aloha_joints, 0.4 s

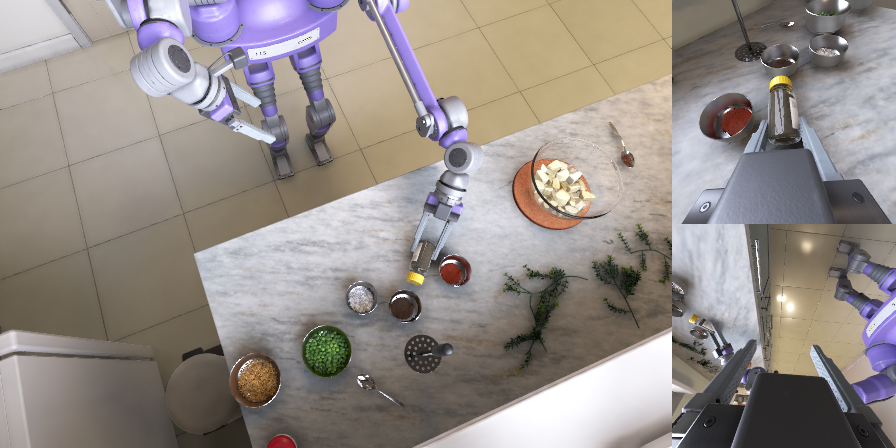R joints 13 17 80 31 91 76, 499 -171 276, 0 50 -87, -100 0 0, 80. L joints 3 65 98 44 54 -64, 821 90 22, 55 -53 -64, -69 -72 0, 42. Torso joints 305. Camera 994 -209 1008, -30 12 -95, 37 93 0
[0.055, 1.136, 1.716, 0.773, 0.937, -1.121, 0.52, 0.224, 0.296, 1.403, 0.535, 1.583, 1.318, 1.00, 0.305]

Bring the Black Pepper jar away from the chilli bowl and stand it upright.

[0.061, 1.125, 1.719, 0.784, 0.951, -1.141, 0.40, 0.199, 0.329, 1.416, 0.535, 1.571, 1.339, 0.88, 0.305]
